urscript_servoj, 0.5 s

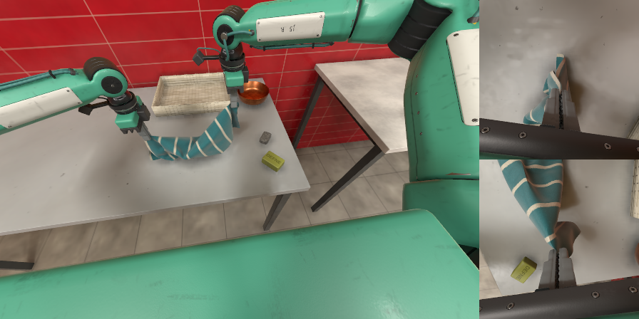R joints 112 22 -108 92 -71 80 -26, 607 -62 201, 2 0 -100, 100 1 2, 2. L joints 94 51 -93 108 90 -88 -31, 566 247 131, 4 0 -100, 100 2 4, 2. Torso joints 569. Base. Head -9 54. Camera 128 -10 549, 57 -9 -82, -15 -99 0
servoj([1.9544, 0.3893, -1.8837, 1.5997, -1.2445, 1.3994, -0.4552]) # right
rq_move(249) # right
servoj([1.6385, 0.8854, -1.6233, 1.8924, 1.5751, -1.5392, -0.5446]) # left
rq_move(249) # left
set_torso([0.569])
set_base([0.000, 0.000, 0.0000])
set_head([-0.1487, 0.9505])

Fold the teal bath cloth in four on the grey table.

servoj([1.9528, 0.3758, -1.8884, 1.5893, -1.2812, 1.3746, -0.4468]) # right
rq_move(255) # right
servoj([1.6900, 0.9466, -1.5773, 1.8266, 1.5985, -1.5950, -0.6710]) # left
set_base([0.000, 0.000, -0.0001])
set_head([-0.1474, 0.9502])
